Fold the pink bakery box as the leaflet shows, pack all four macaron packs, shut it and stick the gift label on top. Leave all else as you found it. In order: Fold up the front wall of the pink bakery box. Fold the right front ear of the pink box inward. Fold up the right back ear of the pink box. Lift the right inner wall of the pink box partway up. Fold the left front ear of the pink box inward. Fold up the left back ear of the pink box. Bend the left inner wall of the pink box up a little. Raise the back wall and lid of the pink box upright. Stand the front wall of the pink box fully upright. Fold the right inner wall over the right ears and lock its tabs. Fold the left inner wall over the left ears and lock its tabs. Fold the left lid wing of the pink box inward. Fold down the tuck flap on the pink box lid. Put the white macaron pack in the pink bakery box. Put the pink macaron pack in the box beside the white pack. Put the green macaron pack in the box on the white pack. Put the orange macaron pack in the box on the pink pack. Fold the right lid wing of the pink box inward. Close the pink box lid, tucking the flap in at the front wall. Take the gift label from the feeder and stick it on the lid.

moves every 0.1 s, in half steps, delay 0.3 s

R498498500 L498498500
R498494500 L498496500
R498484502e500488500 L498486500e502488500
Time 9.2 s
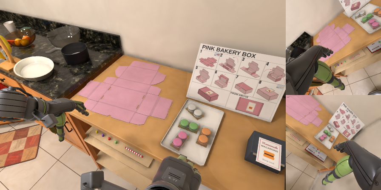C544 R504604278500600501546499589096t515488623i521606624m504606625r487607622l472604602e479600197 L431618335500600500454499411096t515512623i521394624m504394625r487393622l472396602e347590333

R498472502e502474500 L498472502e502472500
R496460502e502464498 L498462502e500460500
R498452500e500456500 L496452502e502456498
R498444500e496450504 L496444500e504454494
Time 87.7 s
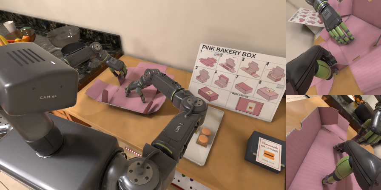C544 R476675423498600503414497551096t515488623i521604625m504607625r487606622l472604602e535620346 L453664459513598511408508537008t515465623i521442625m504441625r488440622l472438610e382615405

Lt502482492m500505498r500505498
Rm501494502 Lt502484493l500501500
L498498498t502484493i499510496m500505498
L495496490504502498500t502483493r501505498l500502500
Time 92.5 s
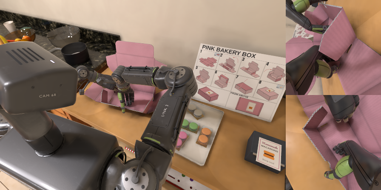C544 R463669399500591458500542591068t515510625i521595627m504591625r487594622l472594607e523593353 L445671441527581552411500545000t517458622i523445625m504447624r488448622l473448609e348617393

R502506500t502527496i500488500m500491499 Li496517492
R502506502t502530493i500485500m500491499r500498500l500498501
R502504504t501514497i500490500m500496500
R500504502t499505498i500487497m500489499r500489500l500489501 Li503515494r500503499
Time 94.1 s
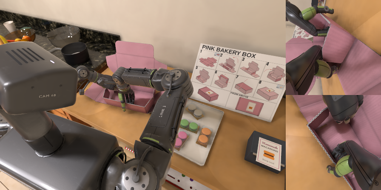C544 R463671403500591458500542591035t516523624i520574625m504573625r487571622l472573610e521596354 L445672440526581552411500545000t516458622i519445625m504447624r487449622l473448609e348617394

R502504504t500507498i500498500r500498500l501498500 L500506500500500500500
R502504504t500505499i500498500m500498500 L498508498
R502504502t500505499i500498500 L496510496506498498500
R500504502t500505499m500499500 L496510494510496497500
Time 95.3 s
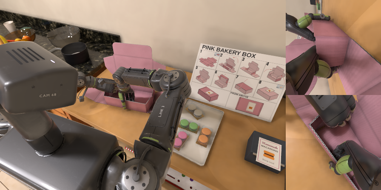C544 R463673405500591458500542591010t516539622i520564624m504564624r487565622l473567610e519597355 L444672439530570565409500542000t516458622i520446625m505447624r487448622l472448609e342618390

Rt500508498i500491498
Rt500508497i500490497m500497499r500498500l500498500
Rt500509497i500489496
Rt500510496i500488496m500497499r500498500l500498500
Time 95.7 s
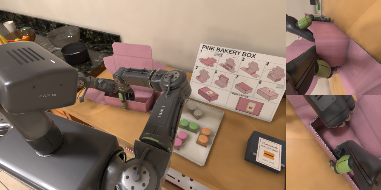C544 R463673405500591458500542591005t516542621i521563624m504561624r487562622l472564610e519597355 L444672439530570565409500542000t516458622i520446625m505447624r487448622l473448609e343617390

Ri500487496
R500496498t501511496
Rt501513495i499485495m500497499
R500494498t501514494i499484494r500499500l500499500
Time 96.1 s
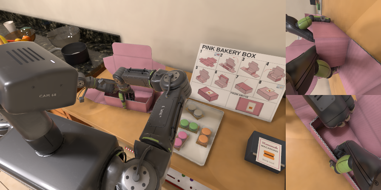C544 R463673405500591459500541591003t516543621i521563624m504559623r487560622l472562610e520597355 L444672439530570565409500541000t516458622i520446625m505447624r487448622l473448609e342617390

R502494496498504500500t501515494i499483494m500496499 L504508498502506500500
R506496492498510500500e500490498 L514508501502512500500
R506498492498510500500t501516493i500482493m500495498 L516508501502510500500t500481492i500517492r500501500
R506498492498506500500t501517492i500481492m501493497r500499500l500499500 L510508501502506500500t499482492m500506497r501503499
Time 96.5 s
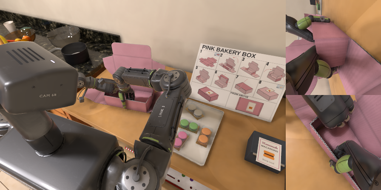C544 R463672406500591459500541591002t517543621i520562624m504558623r487559622l472561610e519597355 L444673439530570565409500542000t516458622i520446625m505447624r487449622l473448609e342617390

R504498494
Rt500518492i499480492m501492497 L502506502i503519491r500501499
Rt500519491i498479492r500499500
Rt500520490i498478491m500491496l500499500
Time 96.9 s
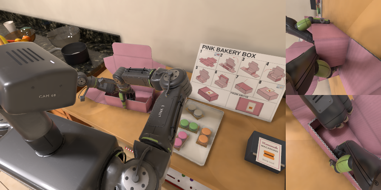C544 R463672405498591459505541591001t517544621i522562624m504559623r487558622l472561610e520595355 L447673439534570563412500548000t516457622i517445625m504447624r488451622l473448609e344618391

Rt500519491i498480492
R500496496498496502500t500509496i500491497m500496498 L500508502
R498492500498490502500t500499500i501501500m500501500r500501500l500501500 L500512502t499484493
R496472502498490500500t500497500i501503500m501503500r500503500l500504500
R496444502498492500500t500496500i501504500m501505500r500506500l500506500 L500512502
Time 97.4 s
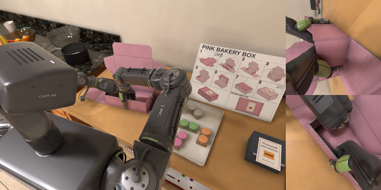C544 R463672405498591459505541591000t517545621i520561625m504558624r487557622l472559610e520595355 L447673439534570563412500548000t516457622i516445625m504447624r487450621l473448609e344618391

R504416500500492500500t499481502i501512500m500514501r500512500l500513500
R516398499504492502500t498482502i500513500m499509501l500508500e519446479
R536400498514488503500t498480502i500513500m499512501r500510500l500512500
R558416499524482505500t499484501i499509500m500512501r500514500l501511499
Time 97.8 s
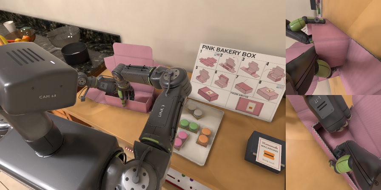C544 R463666405500591458500542591007t517542622i521565625m505561624r487560622l472563610e519593354 L447673439534570563412500548000t515457622i516445625m504447624r487450621l473448609e345618391

R582438500532474508500t499488501i499504501l501510499
R598454501540468508500t500498500i499496500m500501500r500503500l500502500
R610468498542466510500e609520407
R615478492537468512500i500496500l500498500e603534397
